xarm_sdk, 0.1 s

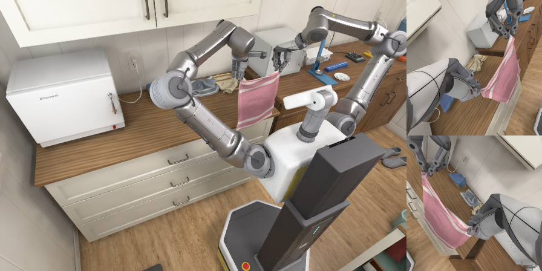R 422 -129 808, 0 0 -100, 93 38 0, 0, tips 16 38 135, 25 53 135, 7 56 136, -11 51 131. L 421 83 808, 0 0 -100, -85 53 0, 0, tips 18 -45 134, 27 -57 137, 7 -57 133, -11 -57 130. Base. Camera -358 633 1375, 63 -31 -71, -42 -91 3
right.set_servo_cartesian([421.8, -129.2, 808.5, 179.9, -0.2, 112.2])
right.set_gripper_position(4)
right.move_thumb(16.3, 37.7, 135.2)
right.move_index(25.3, 53.2, 135.4)
right.move_middle(6.6, 55.5, 135.7)
right.move_ring(-11.4, 51.1, 131.1)
left.set_servo_cartesian([420.8, 83.1, 807.8, 180.0, 0.1, -122.1])
left.set_gripper_position(0)
left.move_thumb(17.6, -45.1, 134.5)
left.move_index(26.8, -57.3, 136.7)
left.move_middle(6.7, -57.0, 133.4)
left.move_ring(-11.1, -57.1, 130.2)
base.move(0.0, 0.0, 0.0)

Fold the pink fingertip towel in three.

right.set_servo_cartesian([422.0, -129.1, 808.4, 179.9, -0.2, 112.2])
right.set_gripper_position(0)
right.move_thumb(18.3, 55.7, 129.3)
right.move_index(22.8, 43.9, 131.2)
right.move_middle(6.2, 50.6, 133.3)
left.set_servo_cartesian([421.0, 83.4, 807.6, 179.9, 0.1, -122.1])
left.move_thumb(19.0, -58.6, 129.4)
left.move_index(22.8, -43.4, 131.4)
left.move_middle(6.6, -57.3, 133.8)
left.move_ring(-11.1, -57.2, 130.2)
base.move(0.0, 0.1, 0.0)
